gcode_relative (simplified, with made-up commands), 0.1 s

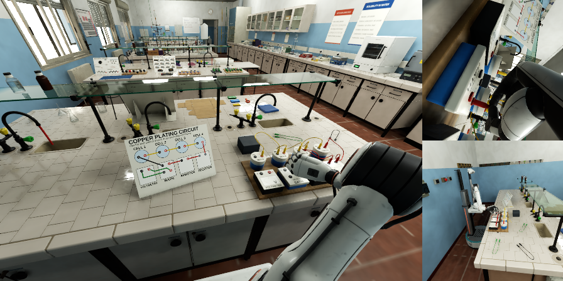R 552 -420 1010, 88 -31 -36, 35 94 4, 0, tips 22 58 155, 27 75 157, 9 62 95, -14 58 85, -30 58 76. Base. Camera 25 140 1599, 80 -15 -58, -18 -98 0

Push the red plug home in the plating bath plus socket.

G91 G1 X0.6 Y-0.4 Z-0.5
M100 (middle) 0.0 0.1 -1.1
M100 (ring) 0.8 0.5 -1.2
